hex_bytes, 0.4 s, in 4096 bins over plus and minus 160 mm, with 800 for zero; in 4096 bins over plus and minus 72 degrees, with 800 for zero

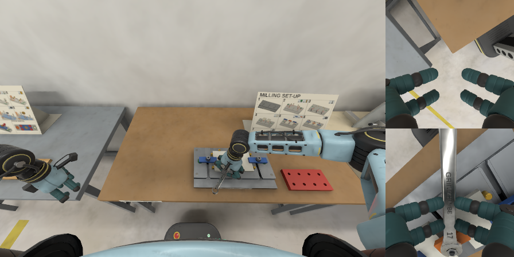R 162 602 239, -5 99 -11, -80 3 61, 10, tips 19 -14 108, 19 13 108, -19 13 108, -19 -14 108. L -449 507 143, -1 100 0, 82 1 -58, 29, tips 19 23 109, 19 -23 109, -19 -23 109, -19 23 109. Base. Head 0 50. Camera 669, 0 76 65, 100 0 0

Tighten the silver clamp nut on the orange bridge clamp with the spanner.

79D9EB7F17A3809B1EFFF8008008008008008008008008008008008007FD7FD802800800800BC4800800800800800800800800800800800800800800800800800
